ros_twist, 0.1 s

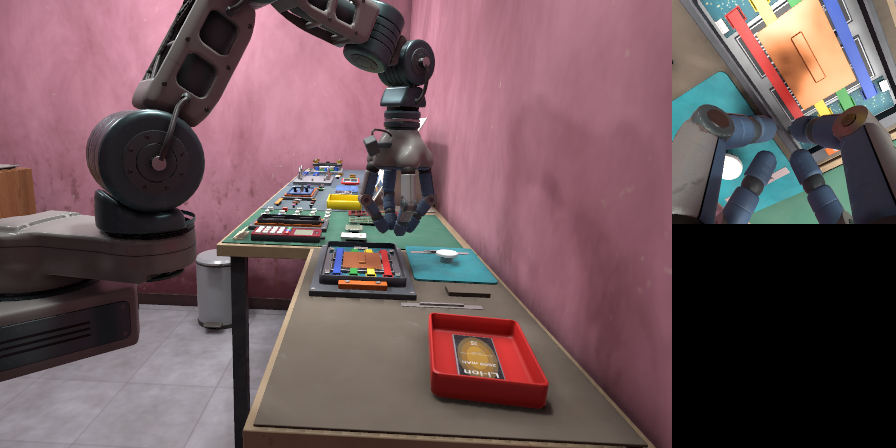R 562 -174 75, 0 0 -100, 50 86 0, 24, tips 0 -22 157, 22 0 157, 0 21 157, -23 0 157. Base. Camera -26 -689 240, 64 74 -21, 76 -65 3

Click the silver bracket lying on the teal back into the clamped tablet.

twist: {linear: {x: 0.086, y: -0.005, z: 0.000}, angular: {x: 0.02, y: 0.02, z: -0.72}}
gripper: {position: 0.022}
thumb: {thumb_x: 0.000, thumb_y: 0.013, thumb_z: -0.003}
index: {index_x: 0.000, index_y: 0.000, index_z: 0.000}
middle: {middle_x: 0.000, middle_y: 0.000, middle_z: 0.000}
ring: {ring_x: 0.000, ring_y: 0.000, ring_z: 0.000}
cmd_vel: {linear: {x: 0.000, y: 0.000}, angular: {z: 0.00}}
